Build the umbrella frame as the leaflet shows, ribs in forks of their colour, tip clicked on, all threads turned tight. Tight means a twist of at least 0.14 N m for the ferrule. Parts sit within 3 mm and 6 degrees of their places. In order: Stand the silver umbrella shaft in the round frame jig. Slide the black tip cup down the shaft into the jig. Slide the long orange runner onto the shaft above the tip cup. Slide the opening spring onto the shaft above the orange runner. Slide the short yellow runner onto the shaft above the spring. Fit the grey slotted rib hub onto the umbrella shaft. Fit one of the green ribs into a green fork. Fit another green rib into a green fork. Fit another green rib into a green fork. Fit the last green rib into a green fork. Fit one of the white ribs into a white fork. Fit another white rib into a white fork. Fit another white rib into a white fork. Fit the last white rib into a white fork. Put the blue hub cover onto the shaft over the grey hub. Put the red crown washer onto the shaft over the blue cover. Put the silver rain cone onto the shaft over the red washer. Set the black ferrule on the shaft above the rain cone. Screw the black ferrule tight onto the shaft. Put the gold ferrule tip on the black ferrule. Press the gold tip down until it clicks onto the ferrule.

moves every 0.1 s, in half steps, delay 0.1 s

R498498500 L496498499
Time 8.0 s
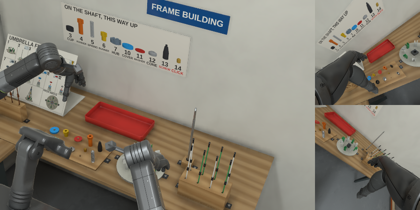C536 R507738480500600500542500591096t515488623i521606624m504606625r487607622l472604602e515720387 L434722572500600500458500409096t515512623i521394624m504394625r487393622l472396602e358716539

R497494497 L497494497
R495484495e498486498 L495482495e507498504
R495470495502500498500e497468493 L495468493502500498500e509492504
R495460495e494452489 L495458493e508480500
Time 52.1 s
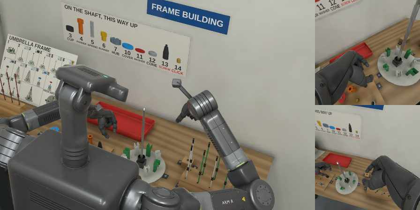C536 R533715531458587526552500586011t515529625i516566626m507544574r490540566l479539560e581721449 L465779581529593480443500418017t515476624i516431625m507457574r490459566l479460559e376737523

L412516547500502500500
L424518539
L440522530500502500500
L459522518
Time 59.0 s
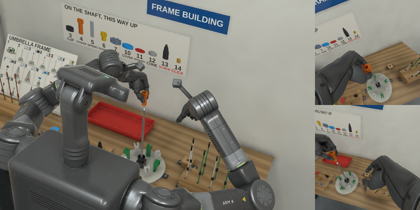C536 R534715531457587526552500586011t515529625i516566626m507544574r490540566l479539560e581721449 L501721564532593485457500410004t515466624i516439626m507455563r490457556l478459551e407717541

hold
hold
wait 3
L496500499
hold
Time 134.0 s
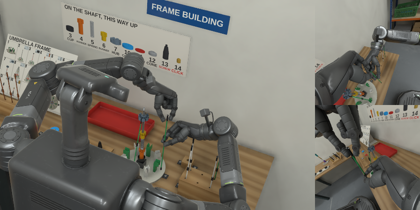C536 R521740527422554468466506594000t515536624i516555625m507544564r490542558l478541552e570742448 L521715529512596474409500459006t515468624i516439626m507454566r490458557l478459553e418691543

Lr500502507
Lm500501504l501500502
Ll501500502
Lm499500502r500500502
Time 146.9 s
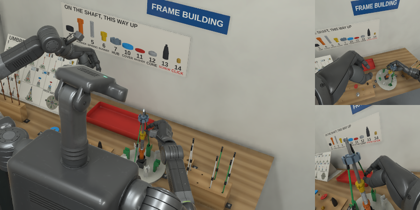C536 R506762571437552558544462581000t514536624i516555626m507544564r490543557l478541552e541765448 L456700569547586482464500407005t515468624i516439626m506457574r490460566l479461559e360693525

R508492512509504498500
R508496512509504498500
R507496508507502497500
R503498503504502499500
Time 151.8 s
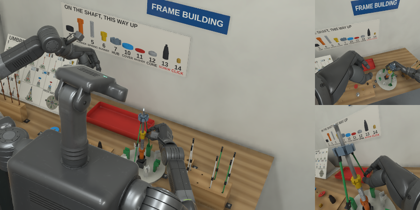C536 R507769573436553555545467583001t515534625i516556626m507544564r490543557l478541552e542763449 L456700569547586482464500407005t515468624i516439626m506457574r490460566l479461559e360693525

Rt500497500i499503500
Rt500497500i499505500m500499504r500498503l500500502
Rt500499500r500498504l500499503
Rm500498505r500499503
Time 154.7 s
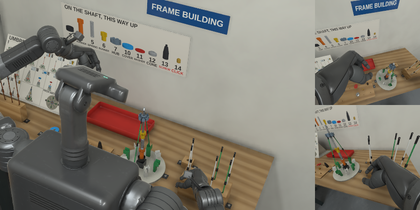C536 R540772509443570543549486586006t515532625i515561625m507543574r490540566l478539559e569751391 L456700569547586482464500407005t515468624i516439626m506457574r490460566l479461559e360693525

R580500431480504496500
R581500429480506496500
R578498443482504496500
R575498463485504495500
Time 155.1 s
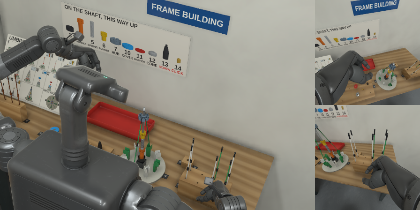C536 R557772493447577535552497585006t515532625i515561625m507543574r490540566l478539559e580728379 L456700568547586482464500407005t515468624i516439626m506457574r490460566l479461559e360693525

R574494497489504496500
R571490532492502498500
R569486560
R561486577
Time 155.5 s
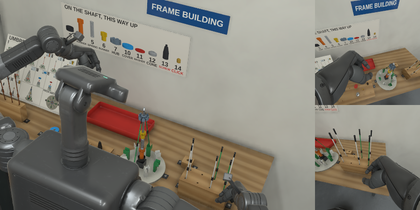C536 R573771495449581530553502584006t515532625i515561625m507543574r490540566l478539559e585717381 L456700568547586482464500407005t515468624i516439626m506457574r490460566l479461559e360693525

R550490574
R536496563
R519502543
R505506524
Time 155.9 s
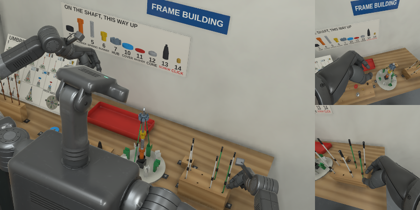C536 R583770509448580529553503585006t515532625i515561625m507543574r490540566l478539559e584732395 L457700569547586482464500407005t515468624i516439626m506457574r490460566l479461559e360693525

R500504508
R498502502
hold
hold
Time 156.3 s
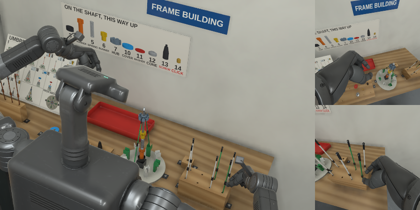C536 R583771512449581530553503585006t515532625i515561625m507543574r490540566l478539559e583734399 L456700569547586482464500407005t515468624i516439626m506457574r490460566l479461559e360693525

hold
R496502501
R491508504
R486514507
R486516507
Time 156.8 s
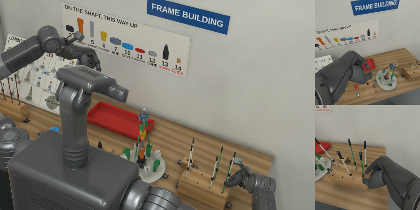C536 R582773512449581530553502585006t515532625i515561625m507543574r490540566l478539559e583735399 L456700569547586482464500407005t515468624i516439626m506457574r490460566l479461559e360693525

R489512504500502498500
R493508503
R498502500500500500500
hold
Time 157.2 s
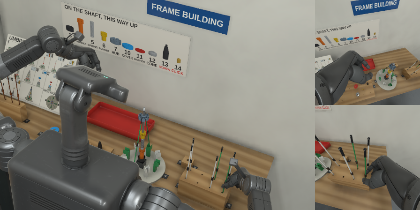C536 R580775513450581530554502584006t515532625i515561625m507543574r490540566l478539559e582737400 L456700569547586482464500407005t515468624i516439626m506457574r490460566l479461559e360693525

hold
Rt500504499i500499500
Rt500507500i500496501
Rt500506500
Rt500505500i501495500
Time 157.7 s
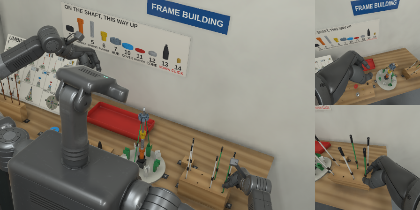C536 R580775513449581530554502584004t515533624i516561625m507543574r490540566l478539559e582737400 L456700569547586482464500407005t515468624i516439626m506457574r490460566l479461559e360693525

Rt500506500i501493500
Rt500503499
Rt500505498i501494498m500500499r500500499l501500499
Rt500508496i501492496m500500497r500500497l501500497
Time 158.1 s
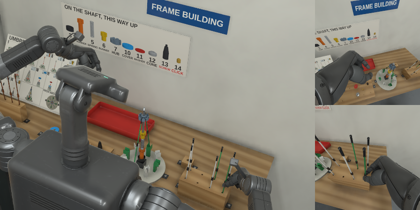C536 R580775513449581530554502584000t515539625i516556627m507543574r490540566l478539559e582737400 L456700569547586482464500407005t515468624i516439626m506457574r490460566l479461559e360693525

Rt501508497i501493497
Rt501510497i501491497m500500497r500500497l501500497
Rm500500497r500500497l500500498
Rm500500497l500500498
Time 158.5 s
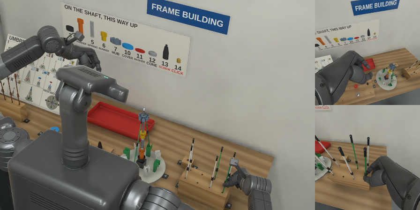C536 R580775513449581530554502584000t515539624i516555626m507543570r490540562l479539556e582737400 L456700569547586482464500407005t515468624i516439626m506457574r490460566l479461559e360693525

Rm500500497r500500497l500500498
hold
Rm500500497r500501498l500501498
R498498502
R498500502
Rm500501499r500501499l500501499
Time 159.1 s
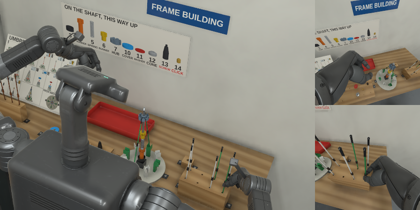C536 R580775513449581530554502584000t515539624i516555626m507544565r490541559l478540553e582737400 L456700569547586482464500407005t515468624i516439626m506457574r490460566l479461559e360693525

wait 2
R500486500r499501499
R500470500
R502448500
R502432500
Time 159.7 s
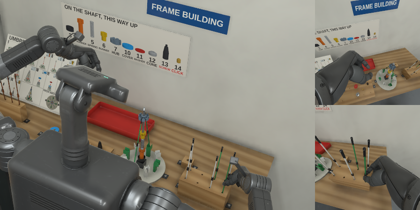C536 R580774513449581530554502584000t515539624i516555626m507545564r490542557l478541552e583736400 L456700569547586482464500407005t515468624i516439626m506457574r490460566l479461559e360693525

R500420498
R500412498
R497412495
R490418490
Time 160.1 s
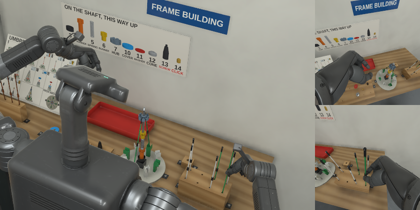C536 R580757513450581530554502584000t515539624i516555626m507545564r490542557l478541552e586731401 L456700569547586482464500407005t515468624i516439626m506457574r490460566l479461559e360693525

R473428482
R454438474
R434446476
R419452485
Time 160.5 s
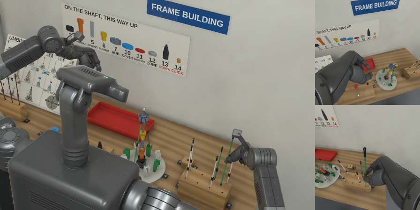C536 R575741510450581530554502584000t515539624i516555626m507545564r490542557l478541552e588724399 L457700569547586482464500407005t515468624i516439626m506457574r490460566l479461559e360693525

R411452497
R408454509
R410464520500500500500
R416476529499500496500
